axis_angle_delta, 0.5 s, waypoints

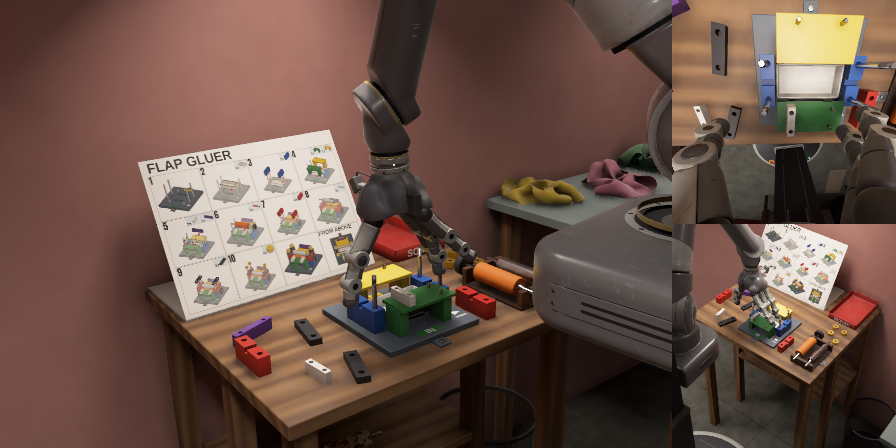R 503 15 110, -1 -4 -100, -15 -99 5, 148, tips 0 -87 177, 30 100 174, 0 84 179, -30 125 157. Base. Camera -238 735 547, 74 -60 -32, -64 -77 -4

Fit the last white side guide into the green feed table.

position: 0.0 8.2 1.6; rotation: -0.01 0.00 -1.00 40.3; gripper: 11.0; thumb: 0.0 1.6 0.0; index: 0.0 2.4 -1.7; middle: 0.0 -2.4 -0.1; ring: 0.0 -0.1 0.0
base: 0.0 0.0 -0.1
